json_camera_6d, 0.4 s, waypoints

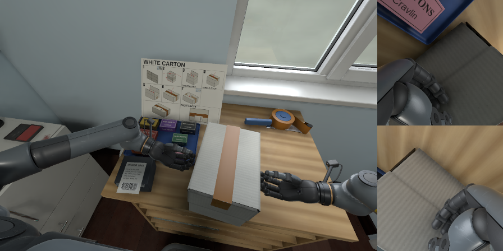R 248 160 505, -91 -42 -5, -30 56 77, 13, tips 17 32 124, 25 61 125, 6 61 124, -14 62 121. L 4 104 555, 91 -1 -42, -30 -71 -64, 13, tips 17 -32 124, 25 -62 124, 6 -62 125, -14 -62 121. Base. Camera 620, 0 -67 -74
{"right": {"position": [0.248, 0.160, 0.505], "rotation": [0.293, -0.719, 0.630, -0.299, 0.557, 0.775], "gripper": 0.013, "thumb": [0.017, 0.032, 0.124], "index": [0.025, 0.061, 0.125], "middle": [0.006, 0.061, 0.124], "ring": [-0.014, 0.062, 0.121]}, "left": {"position": [0.004, 0.104, 0.555], "rotation": [0.291, -0.704, 0.648, -0.300, -0.710, -0.637], "gripper": 0.013, "thumb": [0.017, -0.032, 0.124], "index": [0.025, -0.062, 0.124], "middle": [0.006, -0.062, 0.125], "ring": [-0.014, -0.062, 0.121]}, "base": [0.000, 0.000, 0.000]}

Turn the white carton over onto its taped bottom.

{"right": {"position": [0.233, 0.157, 0.508], "rotation": [0.294, -0.718, 0.631, -0.298, 0.558, 0.774], "gripper": 0.013, "thumb": [0.016, 0.032, 0.123], "index": [0.025, 0.061, 0.124], "middle": [0.006, 0.062, 0.124], "ring": [-0.014, 0.062, 0.121]}, "left": {"position": [0.020, 0.109, 0.552], "rotation": [0.290, -0.705, 0.648, -0.300, -0.710, -0.638], "gripper": 0.013, "thumb": [0.017, -0.032, 0.124], "index": [0.024, -0.062, 0.124], "middle": [0.006, -0.062, 0.125], "ring": [-0.014, -0.062, 0.121]}, "base": [0.000, 0.000, 0.000]}
